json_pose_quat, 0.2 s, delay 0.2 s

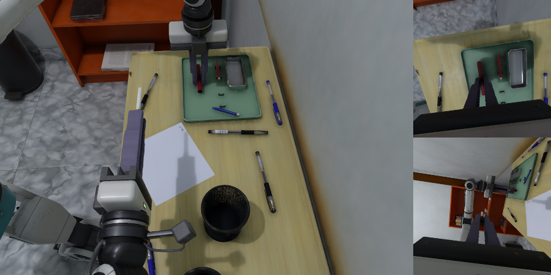R 366 256 194, -26 97 0, 0 0 -100, 12. L 405 536 23, 0 0 -100, 96 29 0, 12. Base. Camera 546 2 600, -12 52 -85, 97 22 0
{"right": {"position": [0.366, 0.256, 0.194], "rotation": [0.700, -0.702, -0.093, 0.093], "gripper": 0.012}, "left": {"position": [0.405, 0.536, 0.023], "rotation": [0.002, -0.596, -0.803, 0.000], "gripper": 0.012}, "base": [0.000, 0.000, 0.000]}

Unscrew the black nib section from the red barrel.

{"right": {"gripper": 0.008}, "left": {"position": [0.404, 0.536, 0.016], "rotation": [0.002, -0.597, -0.802, -0.004], "gripper": 0.027}}
